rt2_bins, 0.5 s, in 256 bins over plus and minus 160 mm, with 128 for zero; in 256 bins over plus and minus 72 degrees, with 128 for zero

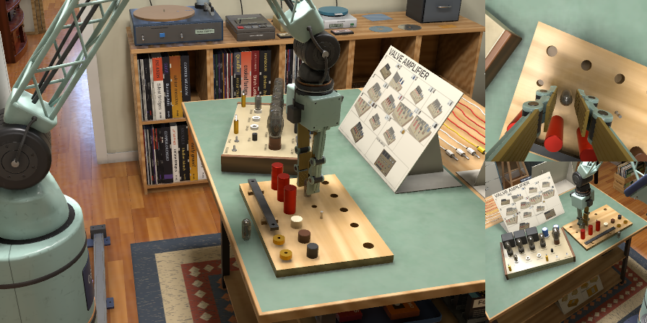R 690 38 62, -1 0 -100, 23 -97 0, 33. Camera 233 -1270 809, 19 87 -45, 98 -22 0

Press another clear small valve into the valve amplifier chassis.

0 128 128 127 128 128 128 255
